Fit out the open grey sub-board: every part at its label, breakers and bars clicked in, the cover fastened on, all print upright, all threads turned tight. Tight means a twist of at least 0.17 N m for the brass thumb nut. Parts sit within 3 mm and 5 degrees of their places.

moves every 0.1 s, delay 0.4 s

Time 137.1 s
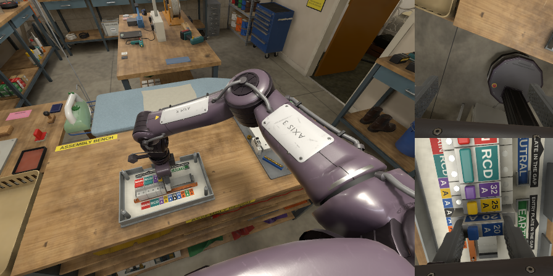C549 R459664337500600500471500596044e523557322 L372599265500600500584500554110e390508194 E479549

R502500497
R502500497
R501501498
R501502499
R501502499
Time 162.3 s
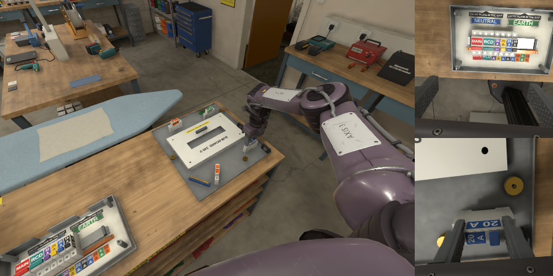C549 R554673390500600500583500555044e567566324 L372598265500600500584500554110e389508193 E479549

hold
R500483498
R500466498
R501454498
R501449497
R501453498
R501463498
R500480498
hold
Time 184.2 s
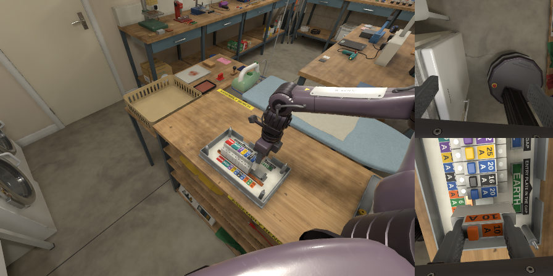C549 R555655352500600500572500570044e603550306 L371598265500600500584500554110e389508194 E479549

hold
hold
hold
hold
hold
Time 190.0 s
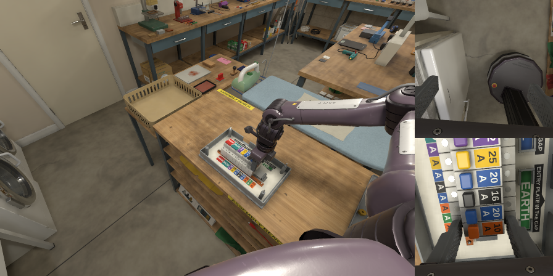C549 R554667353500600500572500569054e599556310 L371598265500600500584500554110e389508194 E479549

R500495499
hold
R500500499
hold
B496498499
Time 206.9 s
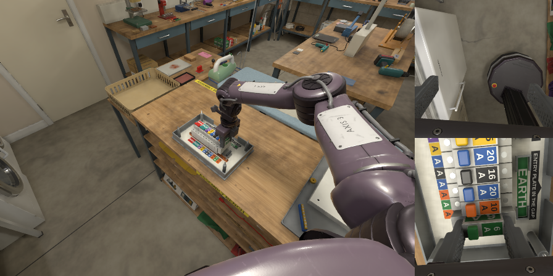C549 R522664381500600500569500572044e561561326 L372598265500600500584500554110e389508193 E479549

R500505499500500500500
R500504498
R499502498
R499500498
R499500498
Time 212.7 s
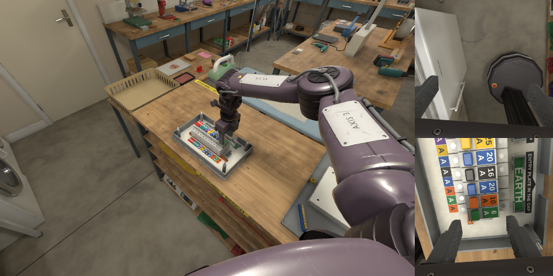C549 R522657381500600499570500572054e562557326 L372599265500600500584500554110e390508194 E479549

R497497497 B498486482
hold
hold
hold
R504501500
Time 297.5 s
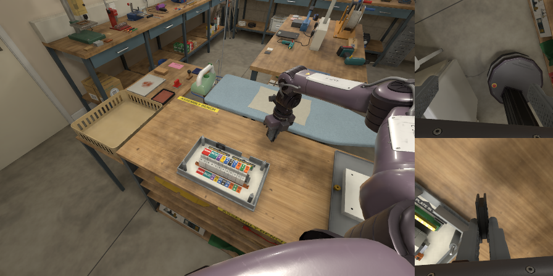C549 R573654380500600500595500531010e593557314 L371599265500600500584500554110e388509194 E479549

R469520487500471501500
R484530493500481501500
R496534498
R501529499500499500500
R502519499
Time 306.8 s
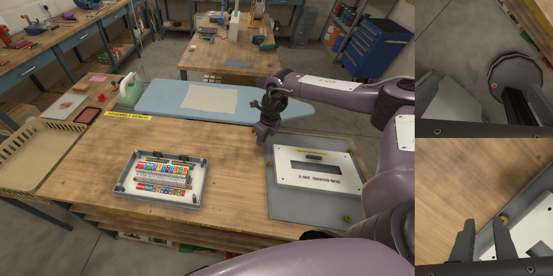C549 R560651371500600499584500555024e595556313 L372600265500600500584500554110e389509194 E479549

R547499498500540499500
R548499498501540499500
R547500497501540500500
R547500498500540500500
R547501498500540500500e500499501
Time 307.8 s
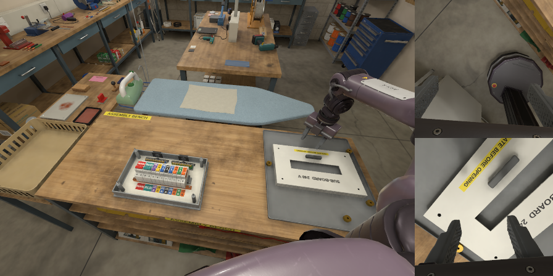C549 R613651370499600500555500417056e608558300 L371599265500600500584500554110e388509194 E479549

R504507499500522500500
R501501498500507499500
hold
hold
hold
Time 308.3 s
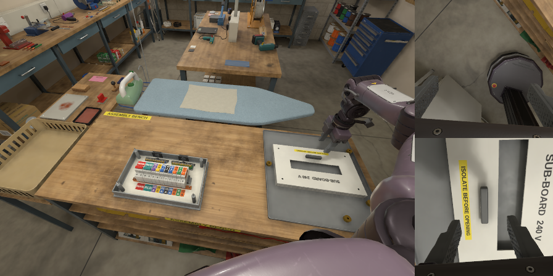C549 R628657370499600500486499401056e604562304 L371599265500600500584500554110e388509194 E479549

hold
hold
R498499498
hold
hold
hold
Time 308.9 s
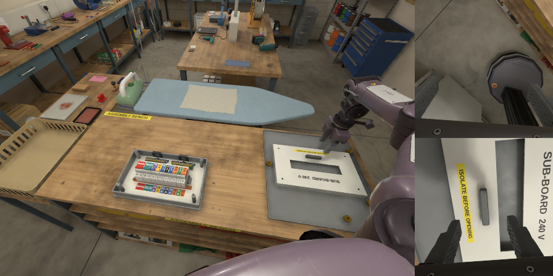C549 R628657370500600500484500401056e603563304 L371599265500600500584500554110e388509194 E479549

R497511498501500500474
R495524498
R495532499
R497533499500501500500
R498528499
R499521499
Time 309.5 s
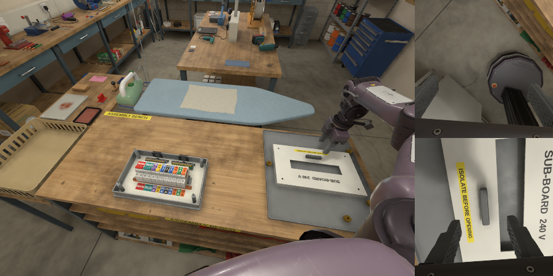C549 R627659370500600500484500401056e604564304 L371599265500600500584500554110e388509194 E479549

R500514498
R500509497
R499504498
hold
hold
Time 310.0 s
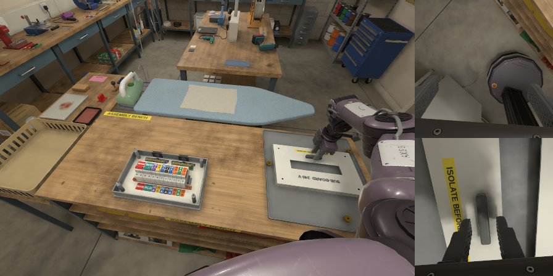C549 R626675370500600500483500401030e596573309 L371599265500600500584500554110e388509194 E479549

R500499498500500500470
hold
hold
hold
hold
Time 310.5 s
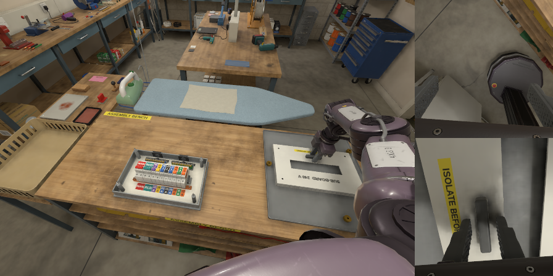C549 R626678370500600500483500401030e593576310 L371599265500600500584500554110e388509194 E479549

R499498498
hold
hold
hold
hold
hold
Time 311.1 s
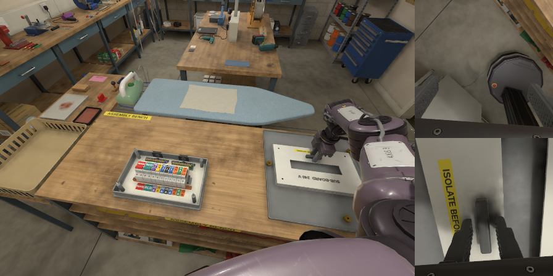C549 R626678370500600500483500401020e592577310 L371599265500600500584500554110e388509194 E479549

hold
R498480498501497500500
R497460497501493500500
R493444495500485501500
R482439493499476501500
R466445491499472500500
R451458489500471500500e516481483
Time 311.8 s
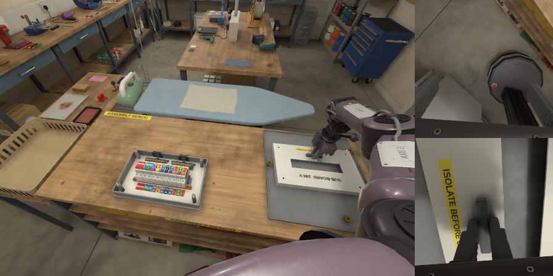C549 R626673370501600501487501401013e596573308 L371599265500600500584500554110e388509193 E479549

R442475487500471501500e509490490
R437488486499472501500e502497498
R435496485499471500500e497500505
R434498486499471500500e493498509
R435498485499472500500
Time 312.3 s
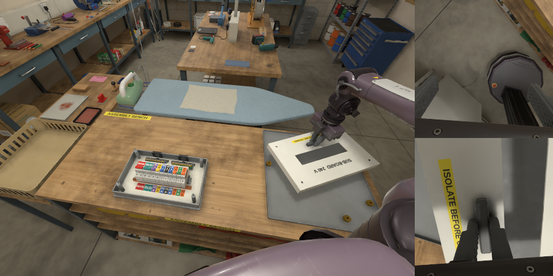C549 R609647367500600501535501406013e611558296 L371600265500600500584500554110e388509194 E479549

R435497485500472500500
R435498485500471500500
R435499485499471500500
R436499486499472500500e471497529
R435498486500472500500e466489531
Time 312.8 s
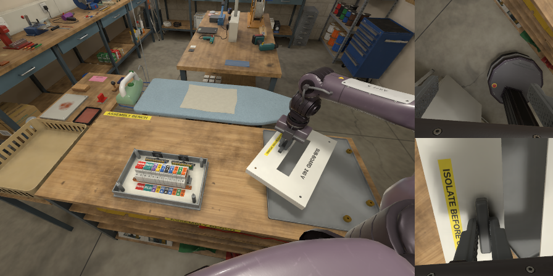C549 R573645360500600501579500439013e610556297 L371599265500600500584500554110e388509194 E479549

R436497486500471500500e461487530
R436498485500471500500e455484529
R437498485500472500500e448481527
R437498486500472500500e445485523
R437498486500472500500
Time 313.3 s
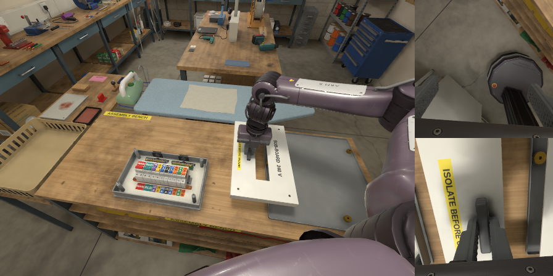C549 R533645352500600500600500497013e593554314 L371600265500600500584500554110e388509194 E479549

R437498486501472500500
R437498486501472500500
R437498486500472500500
R437498486500472500500
R438499486501471500500e435498492
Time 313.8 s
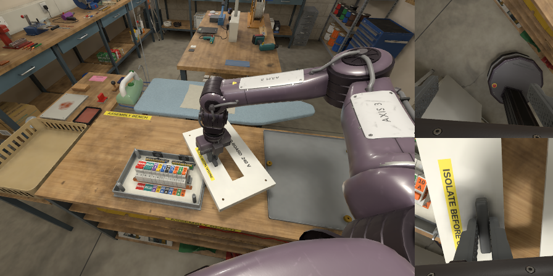C549 R502645345500600499589501545013e571548324 L372599265500600500584500554110e389509194 E479549

R440502486501471500500e436498486
R445506488501473501500
R460514491501475501500
R477520495501479501500
R492521498501488500500e482519492
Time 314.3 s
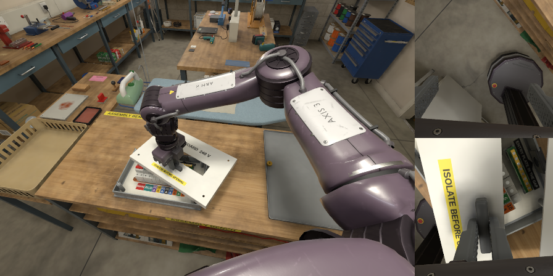C549 R466646338500600499551501586013e537548325 L372600265500600500584500554110e389509193 E479549

R501517500e490517496
R503510500e496508498
Re497502498 Le499500504
R502497499501500500500
hold
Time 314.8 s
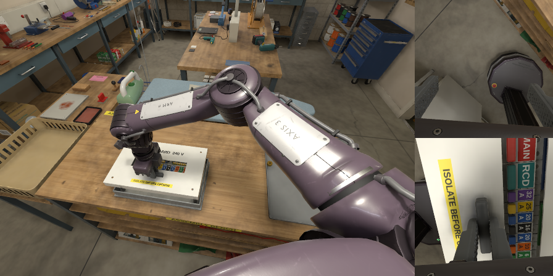C549 R450655335500600499516501599013e516553318 L372600265500600500584500554110e390509194 E479549

R502501498
R503504500
R504507500501500500500
R504505500
hold
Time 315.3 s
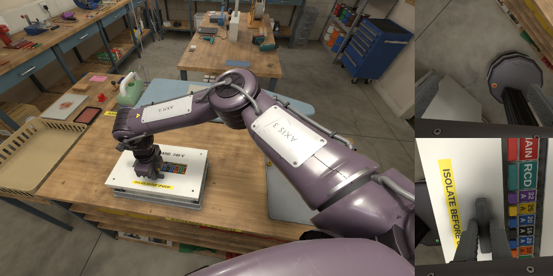C549 R450657335500600500516500599013e516555318 L372600265500600500584500554110e389509194 E479549

hold
hold
hold
hold
R503498500
hold
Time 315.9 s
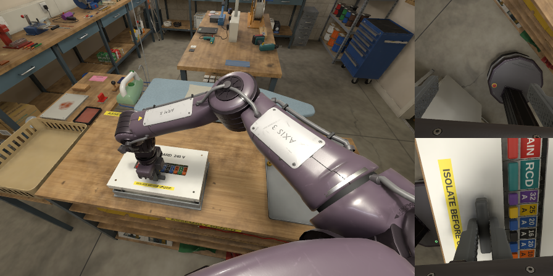C549 R451660335500600500516500599013e516556318 L372600265500600500584500554110e389509194 E479549

hold
R502498499
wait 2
R501501500
R501504500501500501500
R501506499
R502506499501500500500
R502503499
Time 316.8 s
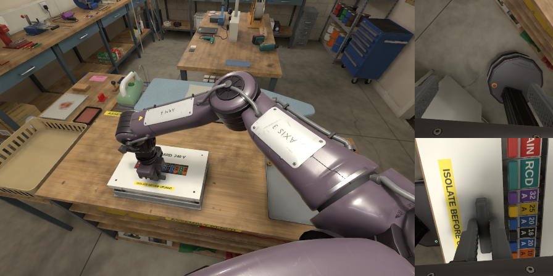C549 R451660335500600500516500599013e516556318 L372600265500600500584500554110e389509194 E479549

hold
hold
R501503499
R501507499
R502508499
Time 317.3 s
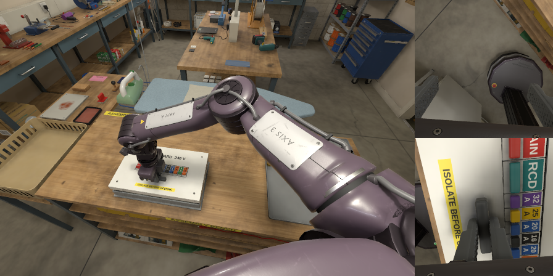C549 R451663335500600501516499599013e516558318 L372600265500600500584500554110e389509194 E479549

R502505500
R502503500
hold
R502500499
hold
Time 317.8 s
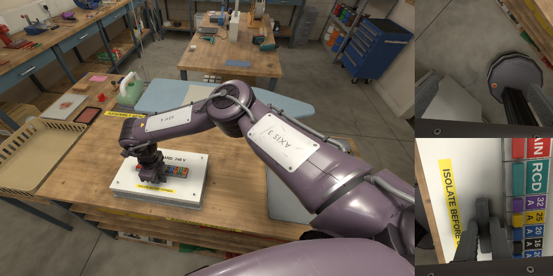C549 R451667335500600501516499599013e515561317 L372600265500600500584500554110e389509194 E479549

hold
R501501499500500500512
hold
hold
hold
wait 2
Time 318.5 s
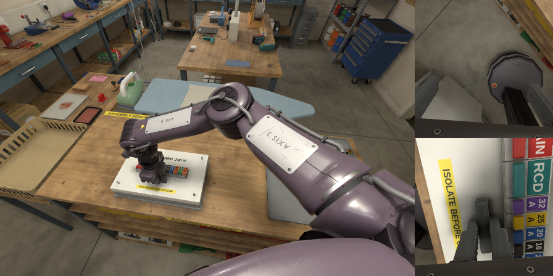C549 R451667336500600500516500599013e514561317 L372600265500600500584500554110e389509194 E479549

hold
hold
hold
hold
hold
hold
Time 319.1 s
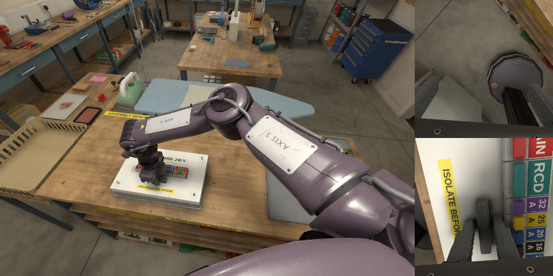C549 R451668336500600500516500599025e514562317 L372600265500600500584500554110e389509194 E479549

hold
R502490499
R502480499
R502476500
R502478499
R501487499
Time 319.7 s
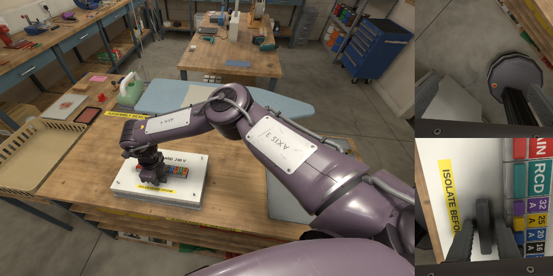C549 R451668335500600500516500599025e514562317 L372600265500600500584500554110e389509194 E479549

R502496499
hold
hold
B500500499
B498497491
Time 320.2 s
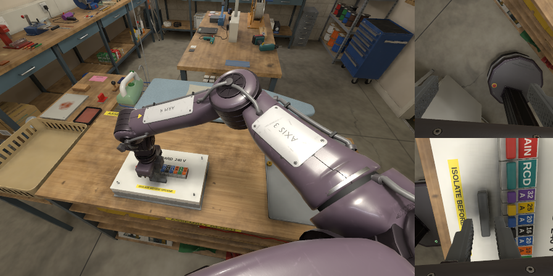C549 R451658335500600500516500599025e516555318 L372600265500600500584500554110e389509194 E479549

B493492477
B488487462
R506498500 B484482449
B481479439
B480477434
B479477433
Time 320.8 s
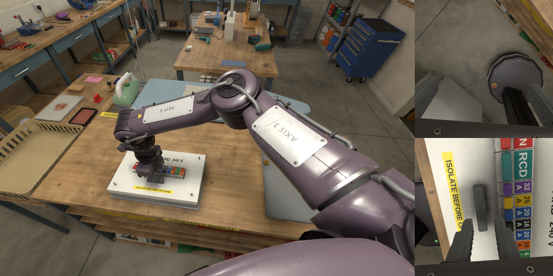C549 R452658335501600500516500599025e518555318 L373600265501600500584499554110e391509194 E479549

B480478435
B482481441
B485484451
B489488464
B494493479
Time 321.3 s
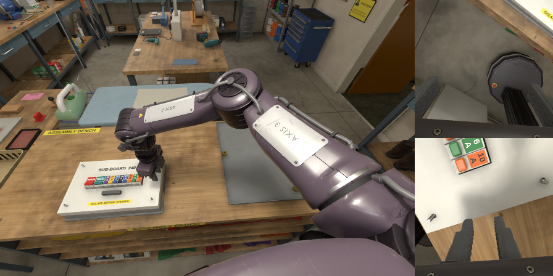C549 R451658335500600500516500599025e516555318 L372599265500600500584500554110e389509193 E479549

hold
hold
hold
hold
hold
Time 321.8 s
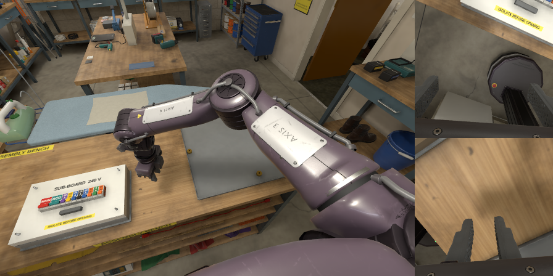C549 R450658335500600500516500599025e514555318 L371599265500600500584500554110e388509194 E479549

hold
hold
hold
hold
hold
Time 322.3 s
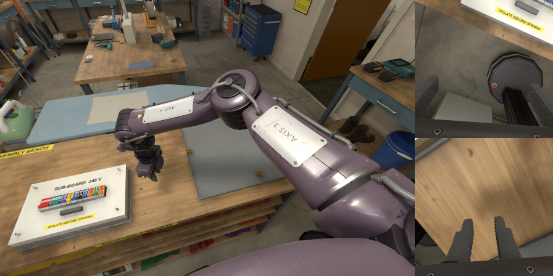C549 R451658335500600500516500599025e517555318 L372600265501600500584500554110e390509194 E479549

R514490501500509500519
R529481504500519500500
R545483508500522501500
R558491509500522500500
R563495510500522500500
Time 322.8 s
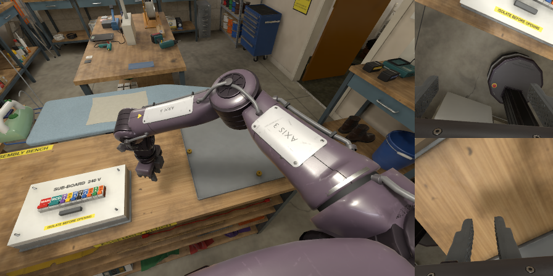C549 R451658335500600500516500599025e516555318 L372600265500600500584500554110e389509194 E479549

R563498510500522500500 L501499499
R563499510500522500500
R562499510499522500500
R563499510499522500500e553497493
R564500510500522499500 Le499500504
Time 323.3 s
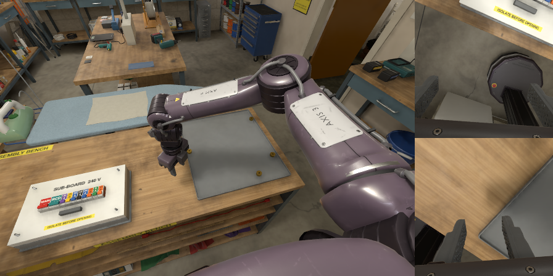C549 R479651340500600501557499582044e549552327 L372599265500600500584500554110e389509194 E479549

R564501510500522499500
R564500510500522500500e546501481
R562498511500522500500e543497479
R562501510500522500500e539501477
R562506510500522500500e533505477
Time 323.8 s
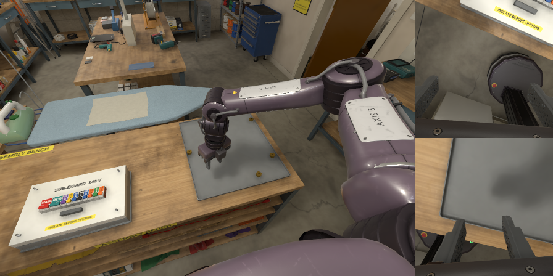C549 R510652346500600501584500555044e574552324 L372600265500600500584500554110e389509194 E479549

R558511510500522500500e525505480
R546520507500522499500
R531525505500521499500
R517524503500521500500
R506518501501520500500
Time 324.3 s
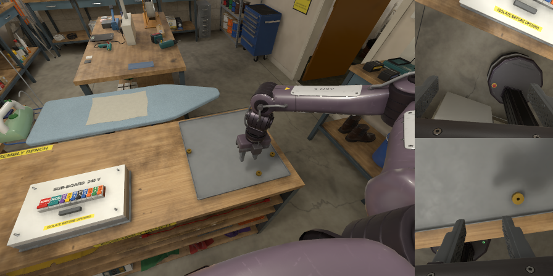C549 R544652352500600500599500515044e598552311 L371599265500600500584500554110e388509194 E479549

R501509499501513500500
hold
hold
hold
hold
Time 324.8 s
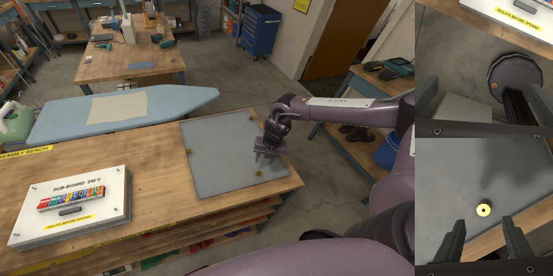C549 R560664354500600500596500474044e602557307 L371599265500600500584500554110e388509194 E479549

hold
R499499499
R498499499
hold
hold
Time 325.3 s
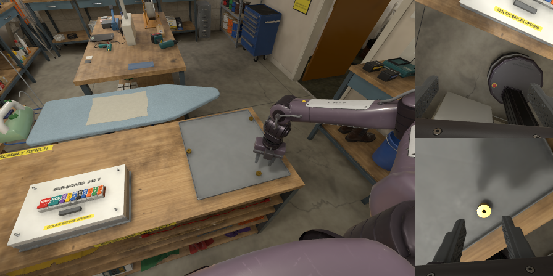C549 R560665354500600500595500470044e602557307 L371599265500600500584500554110e388509194 E479549

hold
R500516495500500500494
R500533492
R500538493
R500534496500500500500
R501525498
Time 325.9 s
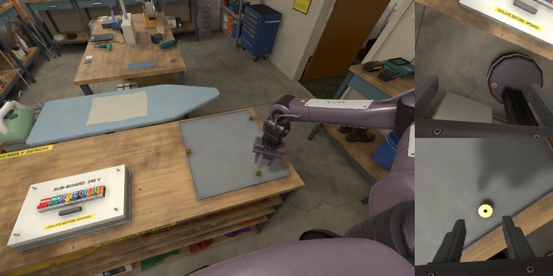C549 R559665354500600500595500470044e602557307 L371599265500600500584500554110e388509194 E479549

R501516499
R500507499
hold
hold
R501499499500500500462
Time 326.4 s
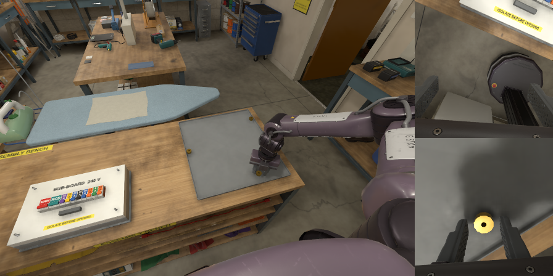C549 R559683352500600499595499470038e597564310 L371599265500600500584500554110e388509194 E479549

hold
hold
hold
R500499499
hold
hold
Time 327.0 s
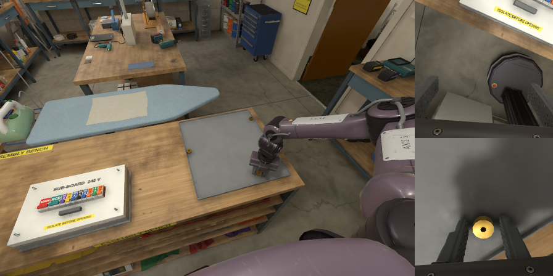C549 R559685352500600500595500470038e596565311 L371599265500600500584500554110e388509194 E479549

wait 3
R500484499
R500467499e510484494
R500454499e512480493
R500449499e513482490
R501454498e511486491
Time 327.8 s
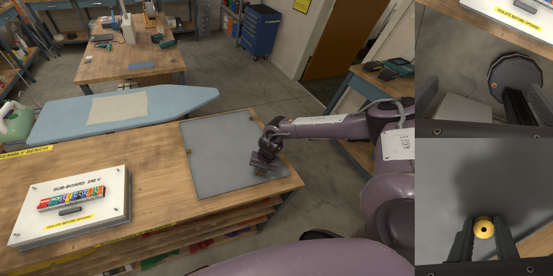C549 R559685352500600500595500470023e596565311 L371599265500600500584500554110e388509194 E479549

R501464499
R500481499
R500493500
hold
hold
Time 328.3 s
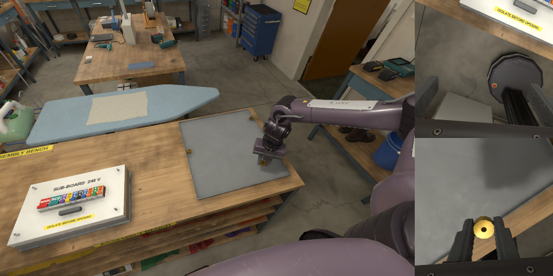C549 R559662352500600500595500470023e604556305 L371599265500600500584500554110e388509194 E479549

hold
hold
R501500498
R501500498
hold
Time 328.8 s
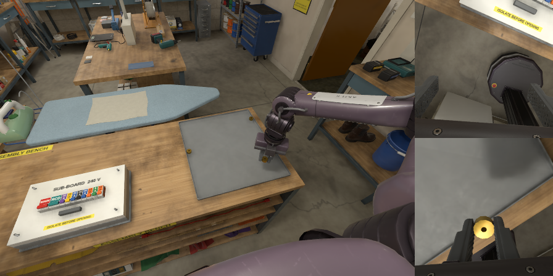C549 R559657352500600499595500470023e605554304 L371599265500600500584500554110e388509194 E479549

hold
B501502502
B504507510
B508514520
B512522531
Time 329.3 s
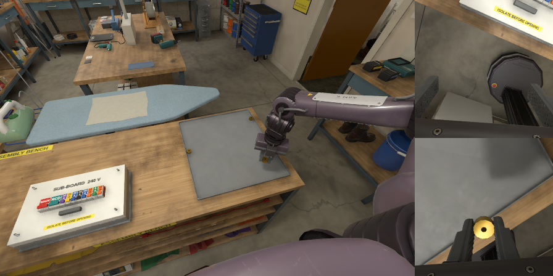C549 R559657352500600500595500470023e605555304 L371599265500600500584500554110e388509194 E479549

B516530541
B519537550
R497498498 B522543558
B524547564
B525551570
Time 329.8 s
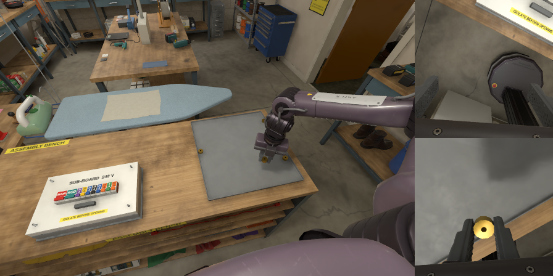C549 R557657352500600500595500470023e605555303 L370599265500600500584500554110e387509196 E479549

B526554574
B527556577
B527556577
B527556577
B527556575
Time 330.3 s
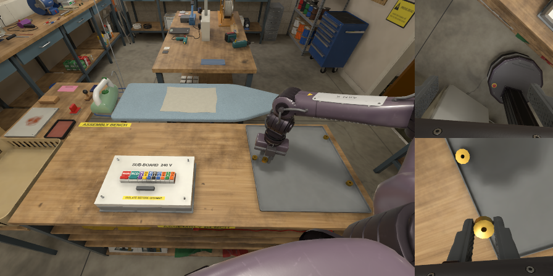C549 R559657351500600499595500470023e610554300 L371599265500600500584500554110e391509196 E479549

B526553571
B524549566
B522544561
B519538553
B516532545
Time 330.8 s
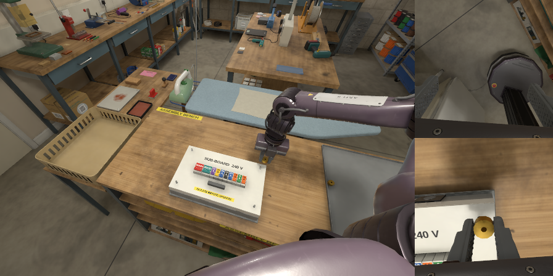C549 R559657351501600499595499470023e606554303 L372599265500600500584500554110e389509193 E479549

B513525535
B510518525
B506510515
hold
hold
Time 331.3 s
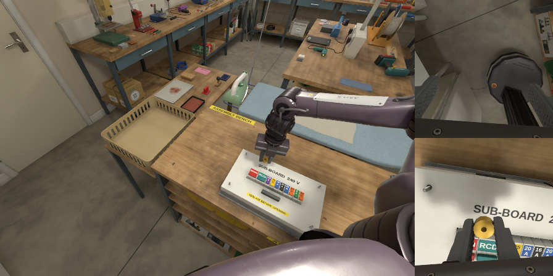C549 R560657352501600500595499470023e609554302 L372600265501600500584499554110e391509195 E479549

hold
hold
hold
hold
hold
